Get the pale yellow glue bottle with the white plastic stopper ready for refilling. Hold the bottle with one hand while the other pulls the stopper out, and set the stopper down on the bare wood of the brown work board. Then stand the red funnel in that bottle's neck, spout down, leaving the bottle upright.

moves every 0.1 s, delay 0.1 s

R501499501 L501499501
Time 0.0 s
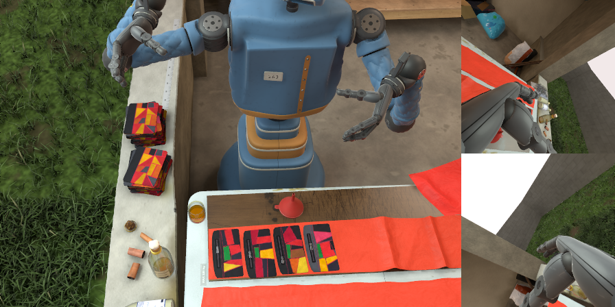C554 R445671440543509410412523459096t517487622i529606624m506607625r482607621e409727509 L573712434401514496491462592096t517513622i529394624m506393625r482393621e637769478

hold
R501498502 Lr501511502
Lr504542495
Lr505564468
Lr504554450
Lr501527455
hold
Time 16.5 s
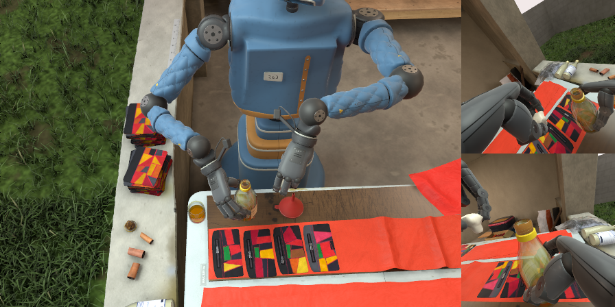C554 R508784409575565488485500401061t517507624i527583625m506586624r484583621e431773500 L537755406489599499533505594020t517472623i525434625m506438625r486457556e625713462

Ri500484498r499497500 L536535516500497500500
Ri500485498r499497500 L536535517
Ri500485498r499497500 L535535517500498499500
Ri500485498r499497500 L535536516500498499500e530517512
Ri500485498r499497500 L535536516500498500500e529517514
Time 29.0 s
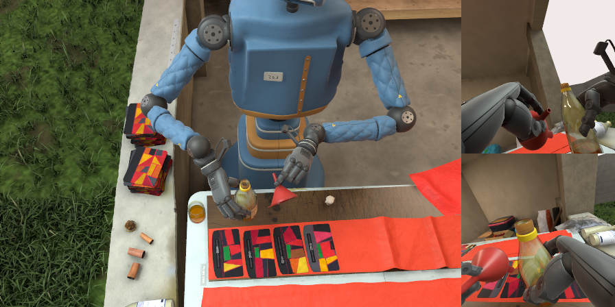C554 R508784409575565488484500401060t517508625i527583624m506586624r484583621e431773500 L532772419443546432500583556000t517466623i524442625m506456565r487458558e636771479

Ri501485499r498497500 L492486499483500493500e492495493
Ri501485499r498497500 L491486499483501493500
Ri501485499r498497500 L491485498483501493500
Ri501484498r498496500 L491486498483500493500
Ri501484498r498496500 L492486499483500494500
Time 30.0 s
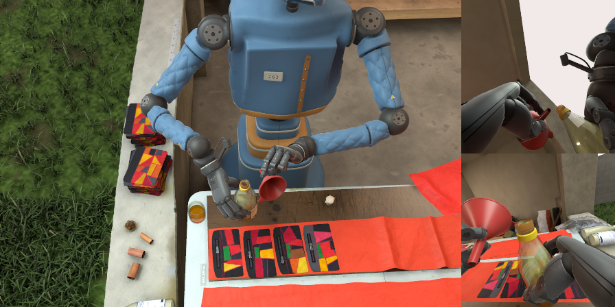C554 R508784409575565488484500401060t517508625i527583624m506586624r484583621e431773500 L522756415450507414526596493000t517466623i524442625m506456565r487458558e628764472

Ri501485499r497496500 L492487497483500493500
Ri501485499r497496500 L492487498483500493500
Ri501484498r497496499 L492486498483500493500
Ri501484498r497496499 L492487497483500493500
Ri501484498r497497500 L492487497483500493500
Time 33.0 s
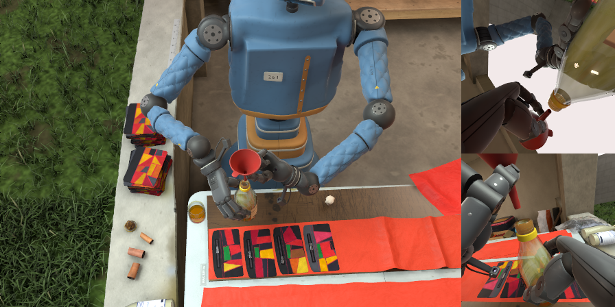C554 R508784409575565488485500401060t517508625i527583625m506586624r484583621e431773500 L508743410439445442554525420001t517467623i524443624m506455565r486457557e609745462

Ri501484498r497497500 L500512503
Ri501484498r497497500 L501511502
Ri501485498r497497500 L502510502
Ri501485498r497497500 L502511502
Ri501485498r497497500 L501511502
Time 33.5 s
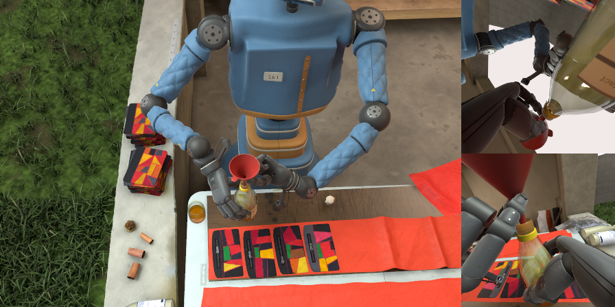C554 R508784409575565488484500401060t517508625i527583624m506586624r484583621e431773500 L508750410439445442554525420001t517467623i524443624m506455565r486457557e606750463

Rt502530497i501485499r497497500 L501508501
Ri501485499r497497500
Ri501485499r497497500 L501499502t501497499i500503499
Ri501485498r497497500 Lt501500500i500499500
Ri501485498r497497500 Lt500501500
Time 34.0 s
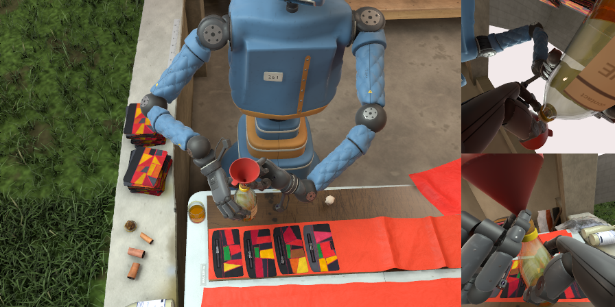C554 R508784409575565488484500401060t516508625i527583625m506586624r484583621e431773500 L508754410439445442554525420002t516467623i524442624m506455565r486457557e605751464

Ri501485498r497496500 Lt500502500i500498500
Ri501485498r497496500 Lt500502500i500498500
Ri501485499r497497500 Lt500503500i500497500
Ri501485499r497497500 Lt501509500i501491500m500501504r500501504
Ri501485499r497497500 Lt501517500i501486501m500500506r500502506
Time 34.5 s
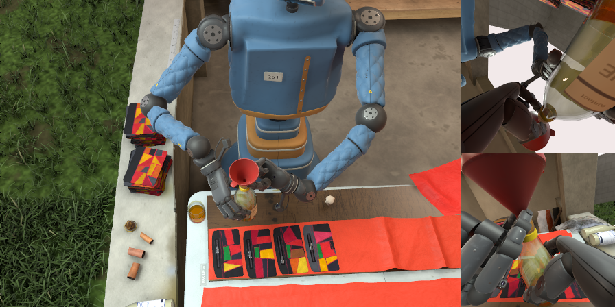C554 R508784409575565488484500401061t516508625i527583624m506586624r484583621e431773500 L508754410439445442554525420007t516470623i525439624m506455565r486457557e605751464

Ri501485498r497497500 Lt500513500i501487500m500500506r500502507
Ri501485498r497497500 Lt500507500m500500506r500501505
Ri501485498r497497500 Li500496500m500501505r500500504
Rt503530496i501485498r497497500
Ri501485498r497497500 Lr500500502
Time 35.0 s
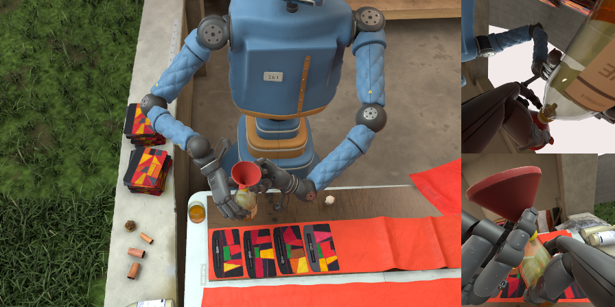C554 R508784409575565488485500401061t516508625i527583624m506586624r484583621e431773500 L508754410439445442554525420027t517484623i526424625m506456574r487459565e605751464

Ri502485498r497497500
Ri501485499r497497500
Ri501485499r497497500
Ri501485499r497497500
Ri501484498r497496500
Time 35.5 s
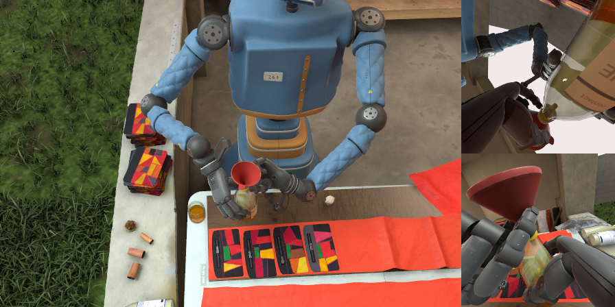C554 R508784409575565488485500401060t517508625i527583625m506586624r484583621e431773500 L508754410439445442554525420027t517484623i526424625m506456575r487460567e605751464

Ri501484498r497496500
Ri502484498r497496500 L504499503t500503500i500497500
Ri502485498r497497500 L507501507
R495497499500502501500i502485498r497497500 L512502511
R485497494500507501500i502485499r497497499 L515502515
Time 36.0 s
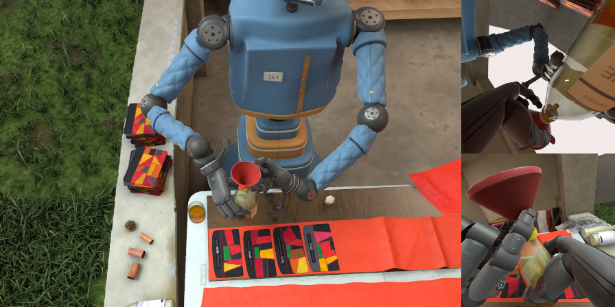C554 R508784409575565488484500401060t517508625i527583624m506586624r484583621e430773501 L510754412439445442554525420030t517486623i526421625m506456575r487460567e610751464

R475498488500511500500i502485499r497497499 L518502516
R467498483500515500500i502485499r497497500 L520502516
R462497481500517501500i502485498r497497500 L522501514e522497502
R462498481500517501500i502484498r497497500 L525500513e522496502
R462498481500517501500i502484498r497496500 L526498513e524496503
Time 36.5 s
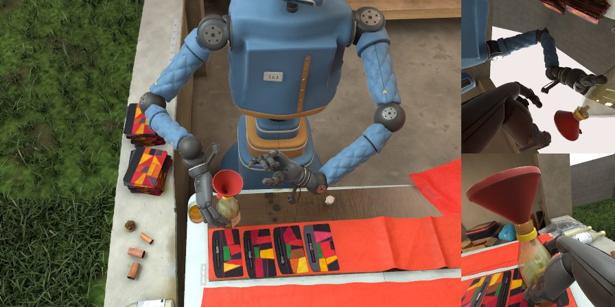C554 R491783399569566470460500408060t517508625i527583624m506586624r484583620e429773503 L521756420439445442554525420031t517486623i526421625m506456575r487460567e624750465

R462498480500518501500i502485499r497497500 L526499513
R462497480499518501500i502485499r497497500 L524498511
R463497481500517500500i502485499r497497500 L520498509
R463497481500517500500i502484498r497497500 L513498507
R463497480500518501500i502484498r497497500 L506499504
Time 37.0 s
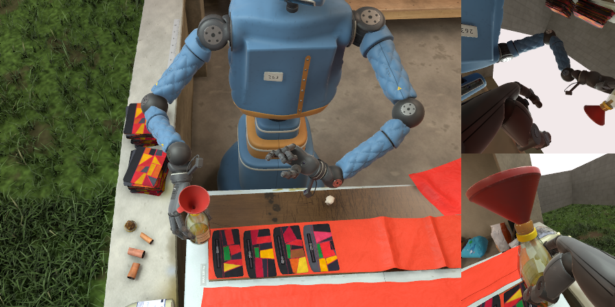C554 R468784387555566449432501427060t517508625i527583625m506586624r484583620e432774501 L533756425439446442554525420031t517486623i526421625m506456575r487460567e635748467

R463498480500518501500i502485498r497497500e510498486
R463498480500517501500i502485498r497497500e510497485
R466504482499516501500i502485498r497497500e512500485
R471515485500514501500i502485499r497497500 L501498501
R480525489500510501500i502485499r497497500
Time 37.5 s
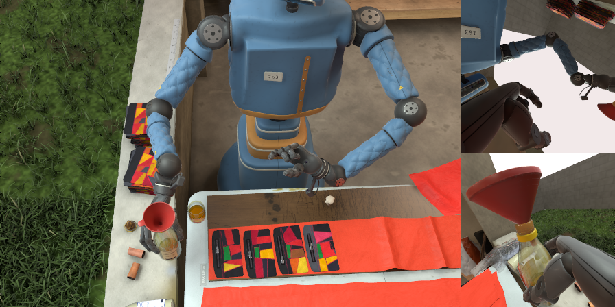C554 R447786375535566434412500452060t517508625i527583624m506586624r484583620e437774494 L533757425439445442554525420031t517486623i526421625m506456575r487460567e636749467

R490531495500505501500i502485499r497497500
R497536500500502500500t503529497i502484499r497497500
R500536501i502484498r497497500
R501530502i502484498r497497500
R502518502i502485498r497497500
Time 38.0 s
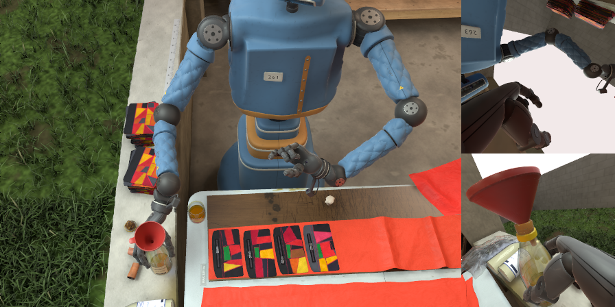C554 R442806373531567432409500459060t517508625i527583625m506586624r484583620e443780494 L533756425439445442554525420031t517486623i526421625m506456575r487460567e636748467

R501508502i502485498r497497500e503500498
R501504501i502485498r497497500e502498497
R500501501i502485498r497497500e502499497
Ri502485499r497497500
Ri502485499r497497500
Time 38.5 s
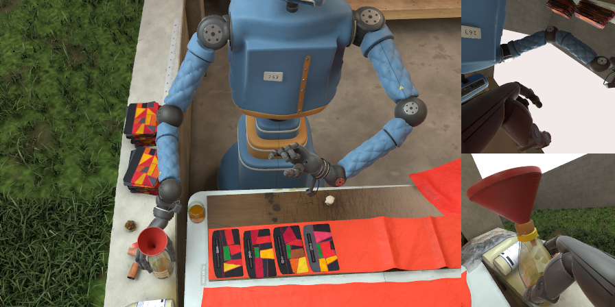C554 R442810373531566432409499459060t517508625i527583624m506586624r484583620e444780494 L534756425439445442554525420031t517486623i526421625m506456575r487460567e636748467

Ri502485499r497497500
Ri502485498r497497500
R501499501t501515500i501492500m500494500r498498500
Rt499500500i500499500m500499500r500500501
Rt500499500i500501500m500501500r500501500
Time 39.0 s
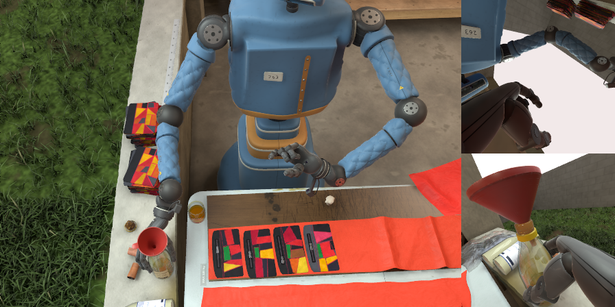C554 R442810373530566432409499459061t517507625i527583624m506586624r484583620e444780494 L534756425439445442554525420031t517486623i526421625m506456575r487460567e636748467

Rt500499500i500502500m500502500r500502500
Rt500499500i500502500m500502500r500503500
Rt500498500i500503500m500503500r500503500
Rt500492500i501510500m500508500r499510500
Rt500492499i501510500r499510500
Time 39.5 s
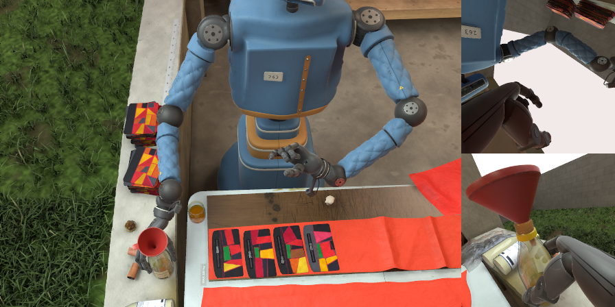C554 R442811373530567432409499459068t517504625i527587625m506589624r484586621e444780494 L534756425439445442554525420031t517486623i526421625m506456575r487460567e636748467

hold
Rt500499499
R499496504t500494499i501506500m500506501r499507500
R497493509t500490498i501510499m500511501r499511500
R495491513r499510500
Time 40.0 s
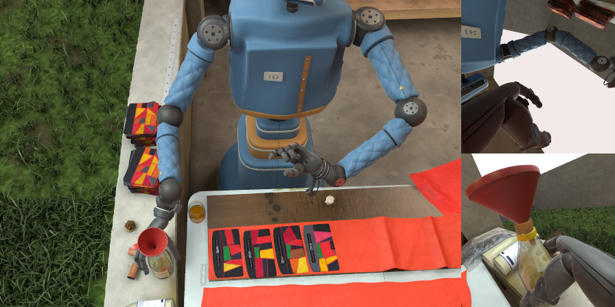C554 R442810374531567432409500459088t517495624i528599625m506599625r483599621e443781496 L534756425439445442554525420031t517486623i526421625m506456575r487460567e635748467

R493488516
R492484520
R490477524
R490472525e477491519
R489469526e476488518
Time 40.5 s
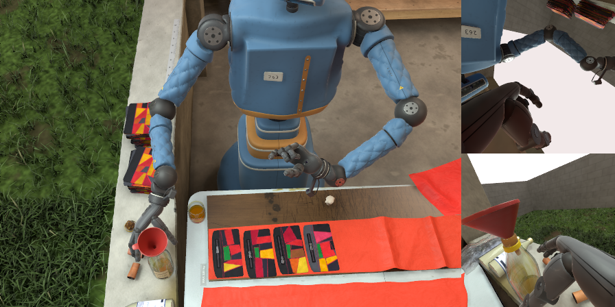C554 R437801384530566432409499459096t517487622i529606624m506607625r482607621e433779506 L534756425439445442554525420031t517486623i526421625m506456575r487460567e636748467

R490471524e479488516
R493476520e484489513
R496483513
R498492506
hold
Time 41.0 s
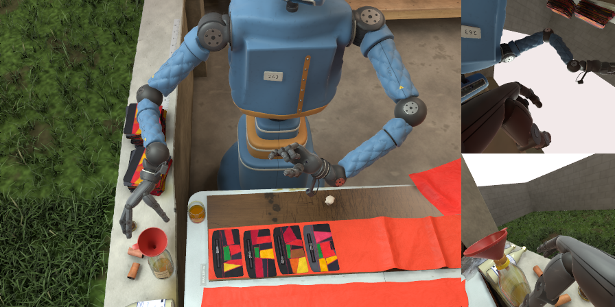C554 R433790394530566432409499459096t517487622i529606624m506607625r482607621e425774513 L533756425439445442554525420031t517486623i526421625m506456575r487460567e635748467

hold
hold
hold
hold
hold
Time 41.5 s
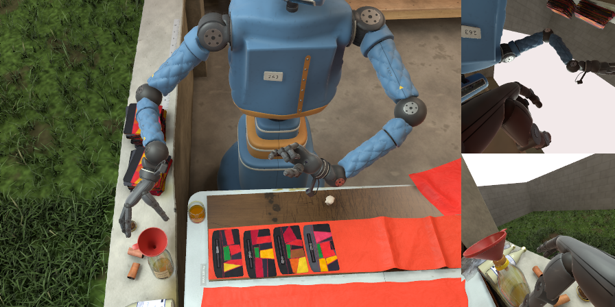C554 R433790394531567432409500459096t517487622i529606624m506607625r482607621e425774513 L533756425439445442554525420031t517486623i526421625m506456575r487460567e635748467

hold
hold
hold
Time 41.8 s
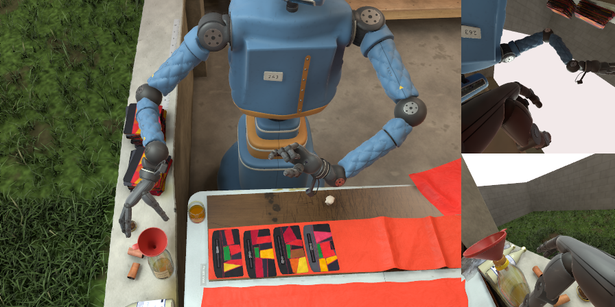C554 R433790394531567432409499459096t517487622i529606624m506607625r482607621e425774513 L533756425439445442554525420031t517486623i526421625m506456575r487460567e635748467

hold
hold
hold
hold
hold
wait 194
done
